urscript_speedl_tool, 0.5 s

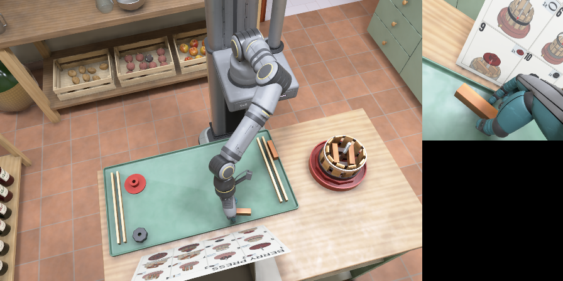R 21 1100 382, 15 97 20, -5 21 -98, 19, tips 12 17 104, 13 62 106, 6 36 63. Base. Camera 1128, -5 85 52, 100 5 0

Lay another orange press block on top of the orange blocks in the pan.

speedl(in_tool([0.000, 0.000, 0.000, 0.00, 0.00, 0.00]), a=5)
rq_move(221)
set_thumb([0.002, 0.011, 0.000])
set_index([0.000, -0.012, 0.000])
set_middle([0.000, 0.000, 0.000])
set_base([0.000, 0.000, 0.000])
